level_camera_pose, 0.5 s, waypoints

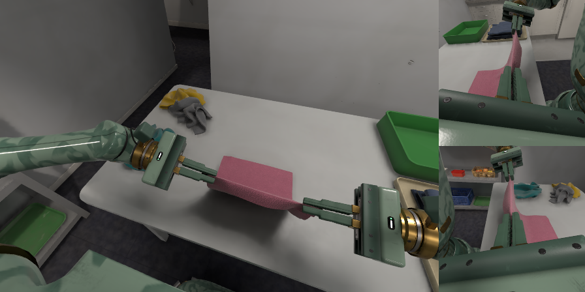R 169 320 120, -90 25 37, 29 -29 91, 4. L -20 319 185, 94 25 -23, -30 31 -90, 5. Base. Head 18 50. Camera 514, 0 77 64, 100 0 0
R542580280410525537529471591004 L495580296594525477470531410005 B500500500 E500500

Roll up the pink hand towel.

R542578280411519542525442578000 L495578296597520483474559423006
